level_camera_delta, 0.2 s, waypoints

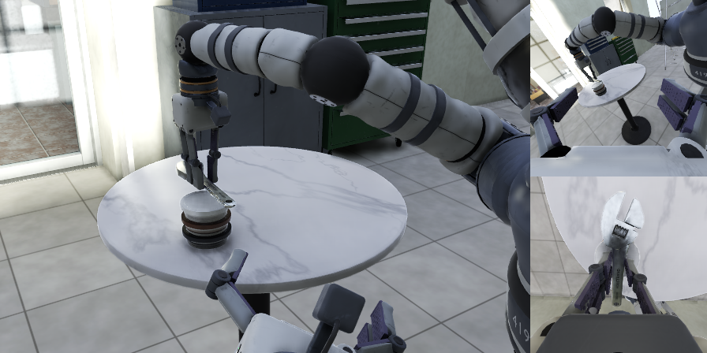R -109 376 884, 0 100 0, 83 0 55, 22. L 37 282 400, 15 7 99, 91 39 -17, 120. Camera 504, 0 40 92, 100 0 0

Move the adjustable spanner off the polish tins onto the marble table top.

R502496501500500500478 L500500500
